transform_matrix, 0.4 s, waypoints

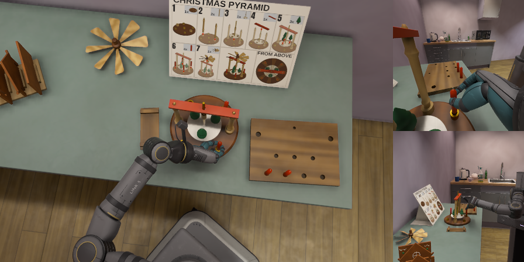R 249 -357 96, -1 -72 -69, -100 -2 3, 2, tips 13 29 104, 13 50 105, 5 38 53. Base. Camera 125 -118 1192, 18 -20 -96, -76 -65 -1
matrix: 0.036 -0.999 -0.006 0.249 -0.692 -0.021 -0.721 -0.357 0.721 0.030 -0.693 0.096; gripper: 0.002; thumb: 0.013 0.029 0.104; index: 0.013 0.050 0.105; middle: 0.005 0.038 0.053
base: 0.000 0.000 0.000

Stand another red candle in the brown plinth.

matrix: 0.038 -0.999 -0.007 0.249 -0.692 -0.021 -0.722 -0.357 0.721 0.032 -0.692 0.087; gripper: 0.000; thumb: 0.014 0.040 0.100; index: 0.015 0.040 0.101
